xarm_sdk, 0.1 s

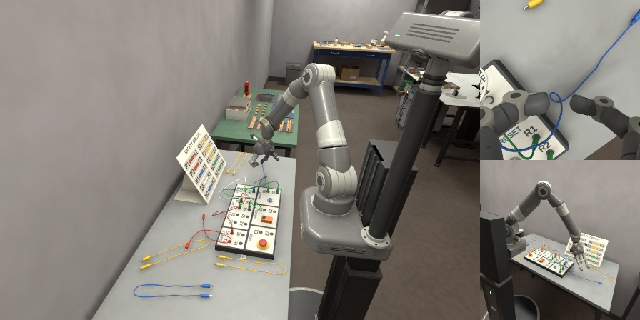R 358 -500 996, 15 -21 -97, -68 -73 6, 22, tips 0 -24 158, 30 122 160, 0 22 160, -30 117 164. Base. Camera 303 886 1844, 10 -85 -51, -99 -13 2
arm.set_servo_cartesian([358.4, -500.4, 995.8, 176.5, -14.7, -42.2])
arm.set_gripper_position(124)
arm.move_thumb(0.0, -23.9, 158.0)
arm.move_index(30.3, 121.5, 159.8)
arm.move_middle(0.0, 21.6, 159.8)
arm.move_ring(-30.3, 116.6, 163.9)
base.move(0.0, 0.0, 0.0)

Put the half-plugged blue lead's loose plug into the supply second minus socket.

arm.set_servo_cartesian([354.5, -544.0, 992.8, 175.0, -22.1, -47.4])
arm.set_gripper_position(123)
arm.move_thumb(0.0, -24.0, 158.1)
arm.move_index(30.3, 125.3, 156.1)
arm.move_middle(0.0, 22.2, 159.8)
arm.move_ring(-30.3, 121.0, 159.8)
